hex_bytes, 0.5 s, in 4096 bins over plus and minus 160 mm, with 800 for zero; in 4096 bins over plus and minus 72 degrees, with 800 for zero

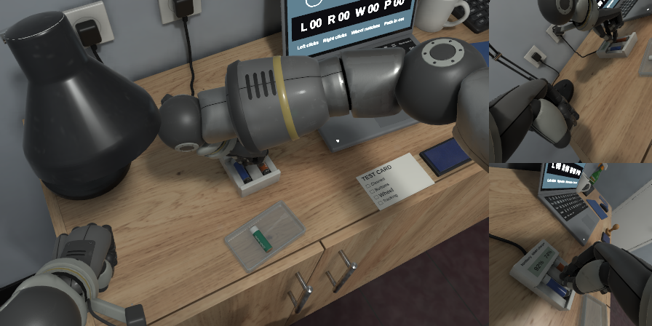R 11 620 390, 0 100 0, 88 0 47, 0, tips 13 37 104, 20 42 105, 5 42 105, -8 34 51, -18 34 46. L -167 557 184, -1 99 10, 7 10 -99, 0, tips 18 -37 67, 15 -40 105, 5 -37 63, -9 -34 56, -19 -33 50. Camera 684, 2 85 52, 100 -2 0

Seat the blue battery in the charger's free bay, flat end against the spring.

696BB95A67FE80964E0007F453F81C816A8480E802A8581A8027FD82B8027F581A800800800800800800FFF800800800800800800800800800800800800800800800
